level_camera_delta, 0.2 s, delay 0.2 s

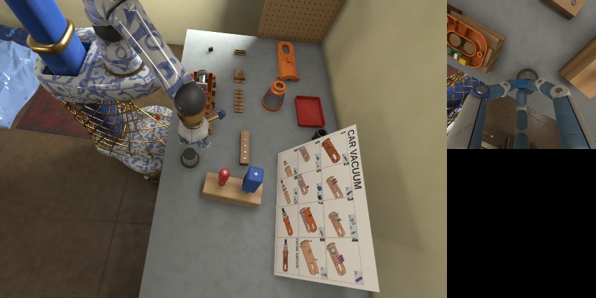R -36 681 359, 1 99 11, -6 11 -99, 12, tips 0 -19 146, 16 9 146, -4 3 140. Base. Camera 1582, 8 90 44, 100 -8 0

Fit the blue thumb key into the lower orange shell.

R511500534499439494488t500510496i492487494m500500500 B500500500
